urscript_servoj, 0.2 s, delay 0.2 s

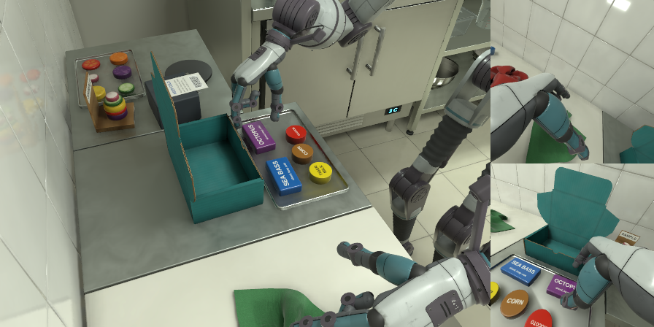R joints 21 34 -8 127 26 -76 42, 609 -229 72, 14 29 -95, 98 -16 10, 48, tips 21 11 153, 21 104 155, 8 54 93. L joints 37 19 2 104 42 -63 50, 797 227 169, 34 -77 -54, -91 -41 1, 83, tips 21 14 152, 22 -125 154, 8 -54 93. Torso joints 519. Base. Camera 1026 397 670, -37 -60 -71, -85 53 -1
servoj([0.3701, 0.5867, -0.1446, 2.2183, 0.4582, -1.3185, 0.7340]) # right
rq_move(153) # right
set_thumb([0.021, 0.011, 0.153]) # right
set_index([0.021, 0.104, 0.155]) # right
set_middle([0.008, 0.054, 0.093]) # right
servoj([0.6412, 0.3343, 0.0351, 1.8226, 0.7291, -1.0954, 0.8738]) # left
rq_move(77) # left
set_thumb([0.021, 0.014, 0.152]) # left
set_index([0.022, -0.125, 0.154]) # left
set_middle([0.008, -0.054, 0.093]) # left
set_torso([0.519])
set_base([0.000, 0.000, 0.0000])

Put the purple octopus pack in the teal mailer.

servoj([0.3623, 0.5835, -0.1485, 2.2078, 0.4523, -1.3053, 0.7300]) # right
rq_move(154) # right
set_thumb([0.021, 0.012, 0.154]) # right
servoj([0.6408, 0.3342, 0.0349, 1.8235, 0.7279, -1.0957, 0.8745]) # left
set_thumb([0.021, 0.013, 0.152]) # left
set_index([0.022, -0.130, 0.153]) # left
set_middle([0.008, -0.054, 0.094]) # left
